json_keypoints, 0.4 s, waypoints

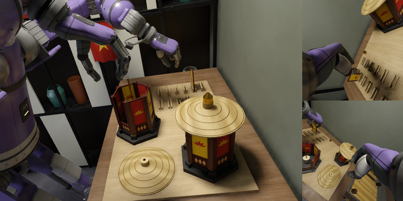R 388 -139 375, 0 0 -100, 98 18 0, 34, tips 15 22 124, 21 72 125, 4 71 125, -12 72 122. L 549 220 214, 17 32 -93, -90 43 -2, 7, tips 15 -31 124, 15 -63 126, 7 -44 74, -10 -40 66. Base. Camera 513 -567 564, -8 84 -54, 99 0 -15
{"right": {"points": [388.1, -138.8, 494.6, 361.2, -143.8, 374.6, 414.7, -134.2, 374.6], "thumb": [14.6, 22.3, 123.9], "index": [20.9, 71.8, 125.2], "middle": [4.1, 71.5, 124.9], "ring": [-12.4, 72.3, 121.7]}, "left": {"points": [528.2, 181.6, 325.3, 537.0, 226.2, 213.4, 561.2, 214.7, 213.9], "thumb": [14.7, -31.4, 124.3], "index": [15.2, -62.6, 125.8], "middle": [6.6, -43.8, 74.0], "ring": [-9.8, -40.3, 65.7]}, "base": [0.0, 0.0, 0.000]}

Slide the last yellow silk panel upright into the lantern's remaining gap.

{"right": {"points": [388.2, -138.9, 494.5, 361.2, -143.8, 374.5, 414.9, -134.2, 374.4], "thumb": [14.6, 22.0, 123.9], "middle": [4.1, 71.8, 124.7], "ring": [-12.4, 72.0, 121.7]}, "left": {"points": [636.2, 289.7, 261.2, 624.0, 335.3, 150.0, 650.7, 334.1, 149.8], "thumb": [14.7, -31.6, 124.3], "index": [15.1, -62.5, 125.7], "middle": [6.5, -43.1, 73.4], "ring": [-9.8, -40.3, 65.8]}, "base": [-0.2, 0.0, 0.000]}
